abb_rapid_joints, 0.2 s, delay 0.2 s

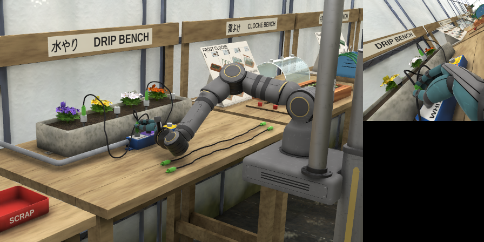R joints -2 74 52 96 28 -105 33, 570 231 76, 97 25 -7, 25 -96 8, 6, tips 16 29 104, 22 47 106, 8 49 105. Torso joints 498. Base. Camera -608 1555 580, 58 -77 -26, -80 -61 3
MoveAbsJ [-1.8,74.3,52.4,95.7,27.8,-104.9,33.2], vmax, fine, tool0;
g_MoveTo 6.0;
Set_thumb [15.9,29.0,104.0];
Set_index [21.9,46.7,105.6];
Set_middle [8.1,48.5,105.1];
Set_torso [497.7];
Set_base [0.0,0.0,0.0];

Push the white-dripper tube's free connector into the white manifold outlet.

MoveAbsJ [-3.9,77.0,51.2,93.0,27.4,-104.7,33.8], vmax, fine, tool0;
g_MoveTo 0.0;
Set_thumb [16.9,58.9,88.9];
Set_index [16.3,30.1,97.7];
Set_middle [4.1,32.5,97.1];
